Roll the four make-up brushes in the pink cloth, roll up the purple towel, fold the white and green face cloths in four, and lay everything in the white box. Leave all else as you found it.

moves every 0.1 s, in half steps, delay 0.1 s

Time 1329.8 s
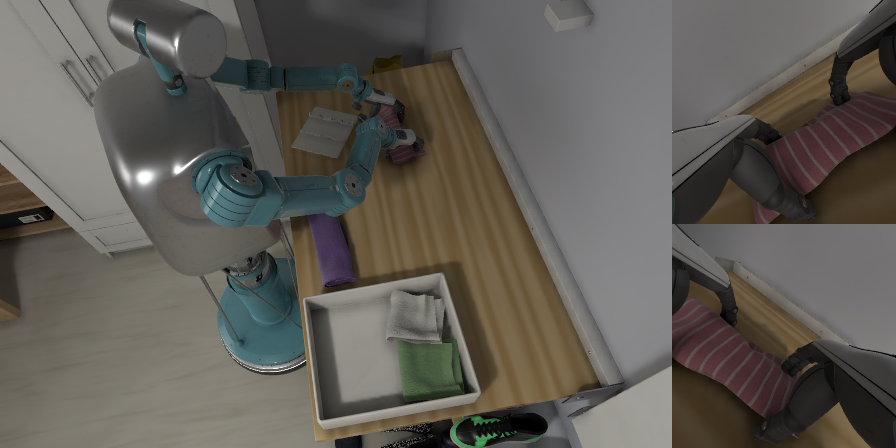C557 R528783497497598520596497527081t515499624i521595625m504594625e484720412 L518784530507598484404502472086t515504624i521402625m504403625e421721525

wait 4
R500502500
hold
Rt500503500i500498500m500498500 L500502500t500497500i500502500m500502500
Rt500504500 Lt500494501i500504501
Rt500502500 Lt500490501i500506501m500503500
R500502500t500504500i500498500m500498500 Lt499500500i500501500m500502500
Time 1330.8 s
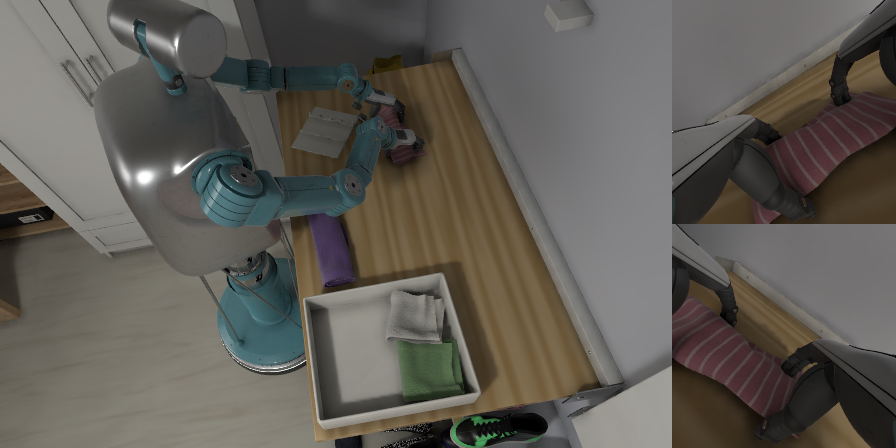C557 R528784497497598520596497527077t515501624i521593625m504593625e484720412 L518784530507598484404502472081t516501624i521405626m504403625e421721524

Rt500502500i500498500m500497500 L500502500t499500500i500501500m500503501
Rt500503500m500499500 Lt500499500m500502500
R500502500t500507500i500495500m500497500 Lt500492500i500504500m500503500
Rt500502500i500499500m500499500 L500502500t501487500i500506500m500504500
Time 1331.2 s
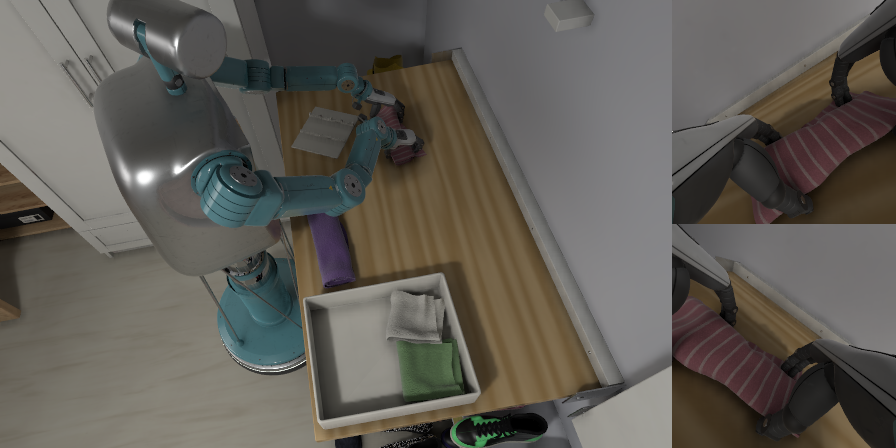C557 R528784497497598521596497527072t515505624i521590625m504592625e484720412 L519784530507598484404503472075t515497625i521408626m504405625e421721524

Rt500506500i500497500m500497500 Lt500488500i500507500m500505500
Rt500506500i500496500m500496500 Lt500493500m500505500
Rt500507500 Lt500499500i500501500
Rt500507500i500495500m500495500 Lt500503500i500499500
